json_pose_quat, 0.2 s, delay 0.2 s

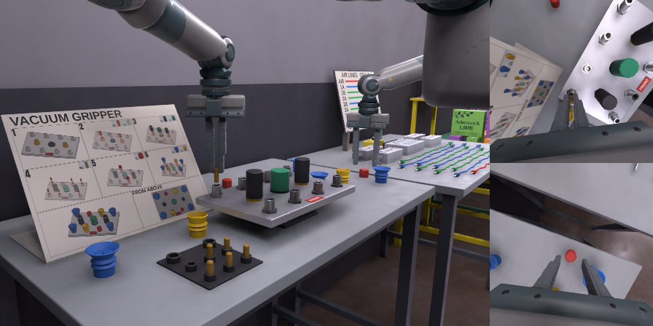R 490 -473 54, 0 0 -100, -98 -21 0, 52. L 551 165 132, 0 0 -100, -78 -62 0, 10. Base. Camera -118 797 340, 66 -72 -21, -74 -68 0
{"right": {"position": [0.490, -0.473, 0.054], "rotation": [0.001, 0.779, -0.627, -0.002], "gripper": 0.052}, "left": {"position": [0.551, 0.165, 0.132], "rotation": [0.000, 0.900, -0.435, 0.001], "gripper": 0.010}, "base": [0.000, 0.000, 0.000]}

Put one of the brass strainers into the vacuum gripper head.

{"right": {"position": [0.490, -0.472, 0.054]}, "left": {"position": [0.551, 0.165, 0.129], "gripper": 0.000}}
